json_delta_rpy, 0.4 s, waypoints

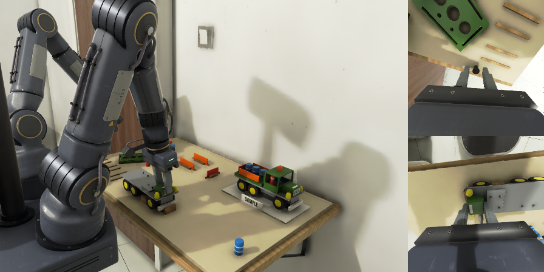R 328 -145 86, 14 0 -99, 1 100 0, 35. L 370 324 40, 0 0 -100, -97 -26 0, 31. Base. Camera -162 -840 531, 64 69 -33, 74 -67 2

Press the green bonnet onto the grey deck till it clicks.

{"right": {"position": {"x": -0.2, "y": -0.7, "z": 0.7}, "rotation": {"roll": 0.0, "pitch": 0.3, "yaw": 0.0}, "grip": 0.41}, "left": {"position": {"x": -0.4, "y": -0.5, "z": -8.7}, "rotation": {"roll": 0.0, "pitch": 0.1, "yaw": 0.0}, "grip": 0.00}, "base": {"forward": 0.0, "left": 0.1, "turn_left": 0.0}}
